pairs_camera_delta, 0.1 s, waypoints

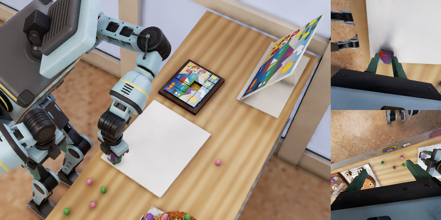R -356 161 1529, -5 58 81, 57 -66 50, 110. L -184 165 1772, -5 57 82, 70 61 -38, 36. Base. Camera 1579, 5 -58 -81

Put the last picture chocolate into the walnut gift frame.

L: position x=+1 y=-6 z=-6 rotation rx=-0.1 ry=-0.6 rz=-0.2 grip=-5 | base forward=+0 left=+0 turn_left=+0.0
